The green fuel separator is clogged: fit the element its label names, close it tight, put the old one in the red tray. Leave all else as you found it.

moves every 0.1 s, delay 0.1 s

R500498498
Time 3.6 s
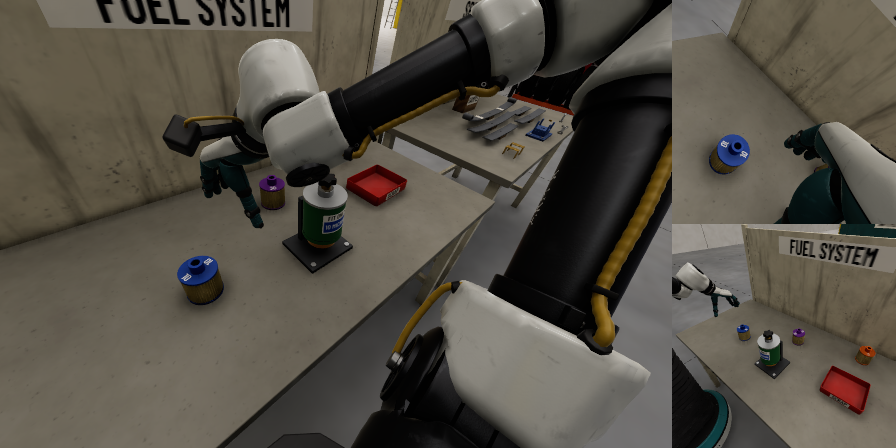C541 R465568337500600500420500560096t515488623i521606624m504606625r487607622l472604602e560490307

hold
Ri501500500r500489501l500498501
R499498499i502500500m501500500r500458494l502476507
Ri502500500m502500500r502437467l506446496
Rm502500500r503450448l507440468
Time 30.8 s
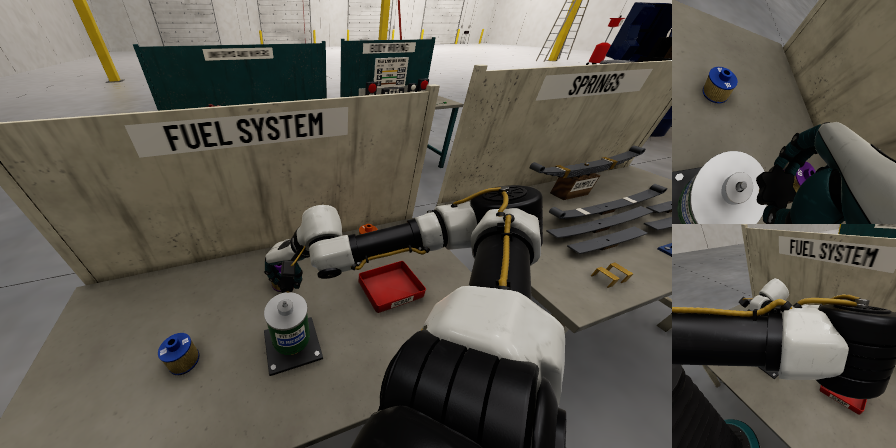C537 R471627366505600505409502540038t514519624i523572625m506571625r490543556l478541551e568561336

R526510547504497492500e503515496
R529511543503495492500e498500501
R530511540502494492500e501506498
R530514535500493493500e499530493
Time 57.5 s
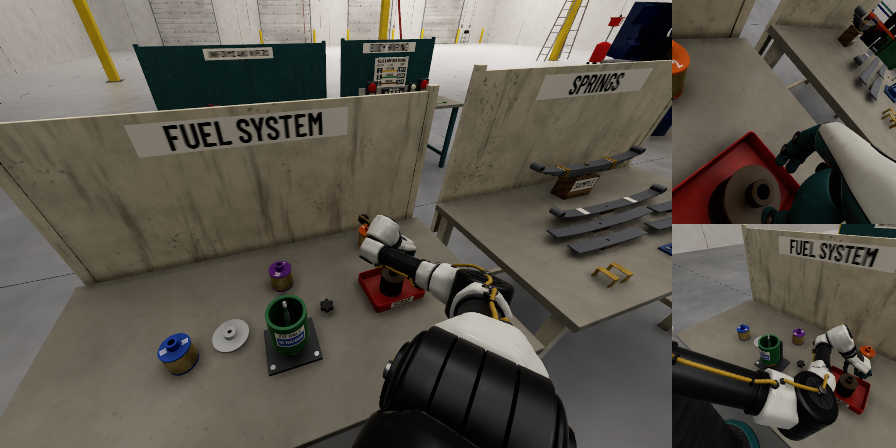C537 R551662414500600500579500562045t515517624i523576626m506576625r490540566l478539559e563598324

R471498495500490500500
R460498494500486500500
R448499493500482500500
R440499493500479500500
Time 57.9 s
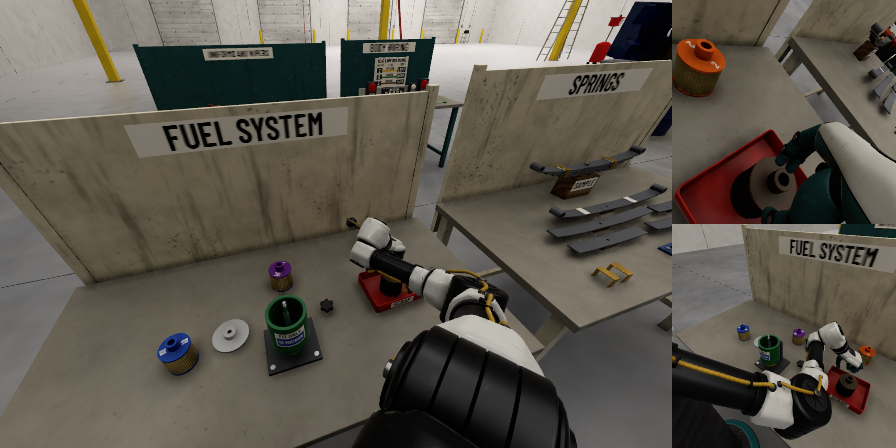C537 R537662412500600500567500574045t515517624i523576626m506576625r490540566l478539559e560603322

R435500492500477500500
R436499492500477500500
R436499492500478500500
R436499492500478501500
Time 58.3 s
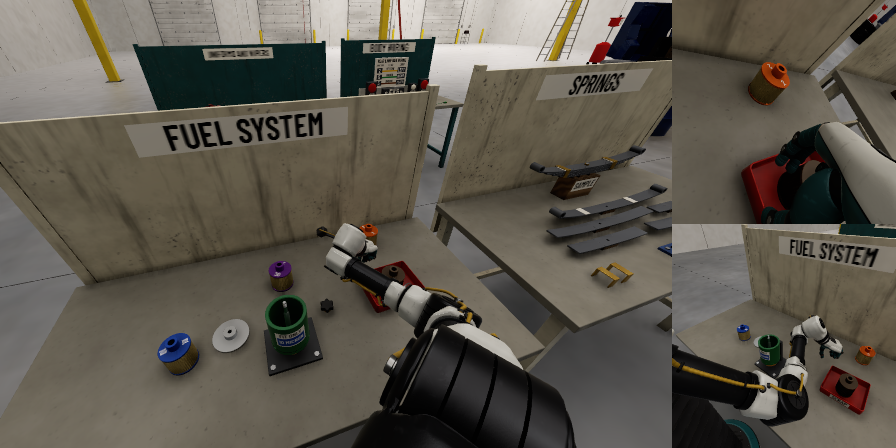C537 R513662410501600500542500591045t515517624i523576626m506576625r490540566l478539559e548613319

R436500492500478501500
R437499492500478500500
R437499492501478500500
R436499491501477500500
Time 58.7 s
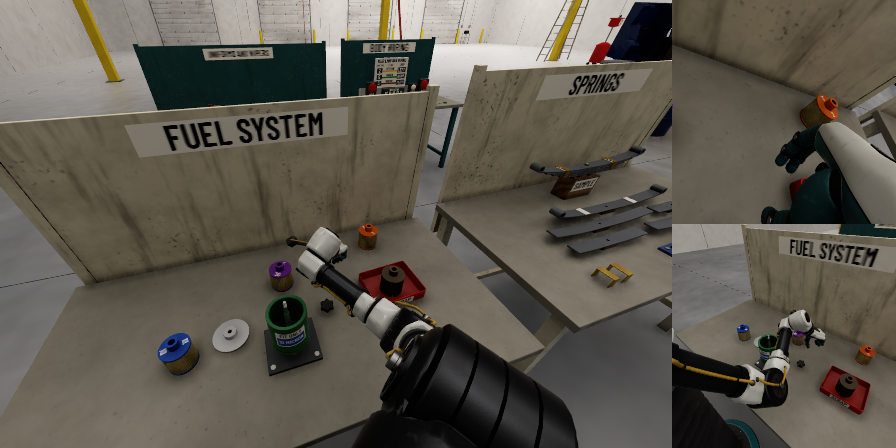C537 R488662407500600500513500599045t515517624i523576626m506576625r490540566l478539559e532620316

R438500491500478501500
R438499489500478501500
R440499485500478500500
R443499479500477500500
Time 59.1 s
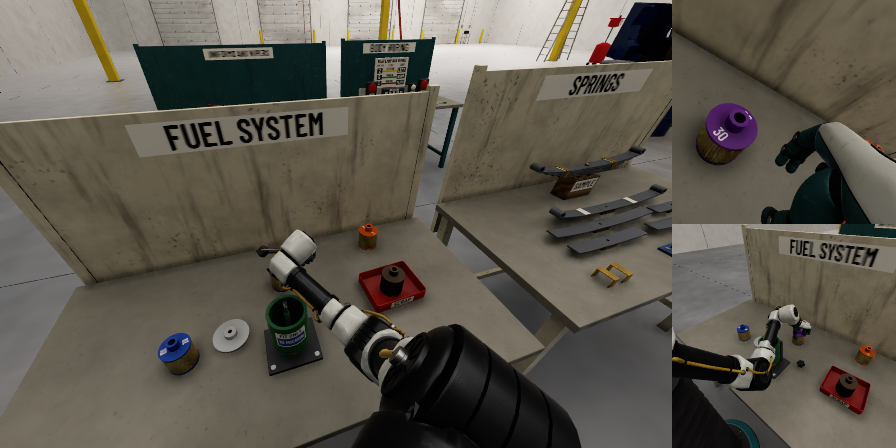C537 R464663403500600500484500599045t515517624i523576626m506576625r490540566l478539559e516622314

R445499471500477500500
R448499465500478501500
R449498461500478501500
R450499460500478501500
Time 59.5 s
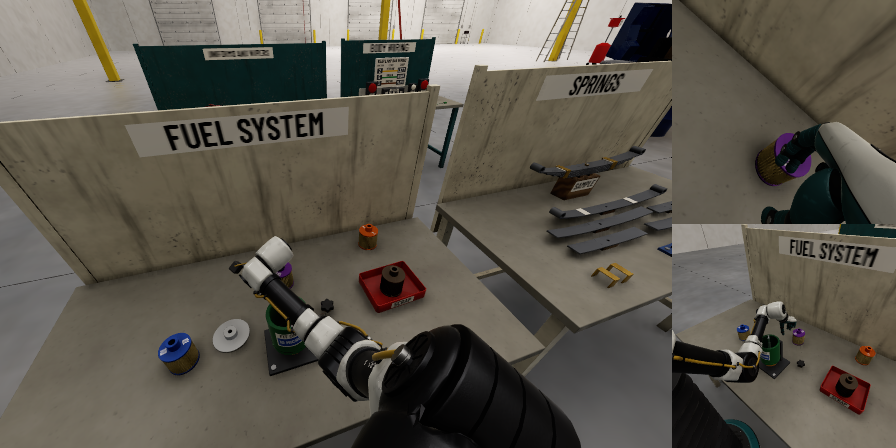C537 R446663393500600500458500591045t515517624i523576626m506576625r490540566l478539559e507624309

R450499460500478500500
R450499460500478500500
R449499460500477500500
R450499460500478500500
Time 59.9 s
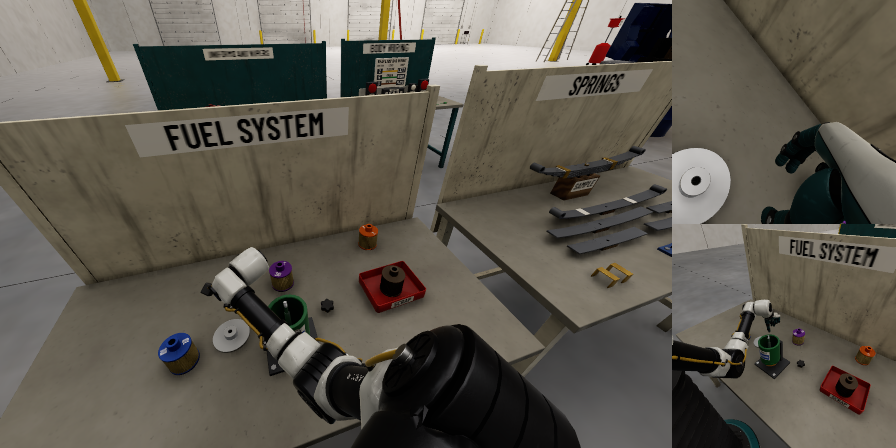C537 R424663377501600500430500572045t515517624i523576626m506576625r490540566l478539559e494624300

R450499460500478501500
R451499460500478501500
R451499460500478500500
R450498460500478500500
